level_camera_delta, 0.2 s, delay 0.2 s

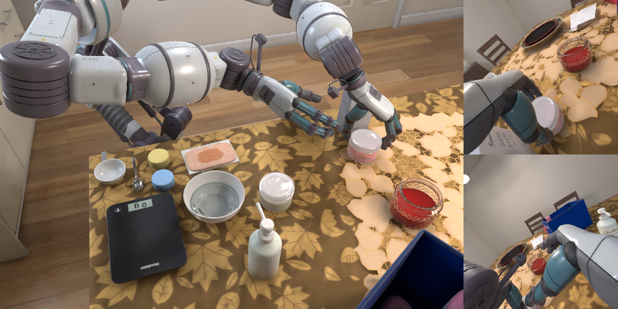R 212 564 706, 91 41 4, 10 -11 -99, 108, tips 21 -7 153, 30 122 155, 6 122 154. L 367 704 761, 0 100 1, -95 0 32, 81, tips 21 -8 153, 30 -110 155, 6 -110 155. Camera 768, -1 71 71, 100 1 0

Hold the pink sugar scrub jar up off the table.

R500500500500500500499t500500500i500499500m500500500 L501481500499508499485t503460494i499525498m500514498
